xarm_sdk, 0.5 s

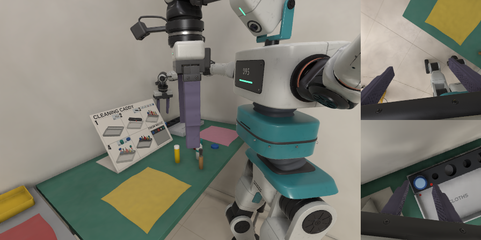R 459 -641 141, 7 -19 -98, -94 -34 -1, 54. L 374 231 345, 0 0 -100, 0 -100 0, 128. Base. Camera 412 580 480, -6 -95 -32, -100 8 -5
right.set_servo_cartesian([459.5, -641.4, 140.8, -179.7, -11.8, -70.4])
right.set_gripper_position(359)
left.set_servo_cartesian([374.3, 231.1, 345.4, 180.0, 0.0, 0.0])
left.set_gripper_position(850)
base.move(0.0, 0.0, 0.0)

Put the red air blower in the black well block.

right.set_servo_cartesian([422.7, -579.5, 194.6, -180.0, -4.2, -75.8])
right.set_gripper_position(485)
left.set_servo_cartesian([374.4, 231.0, 345.5, 180.0, 0.0, 0.0])
base.move(-0.2, 0.0, 0.0)
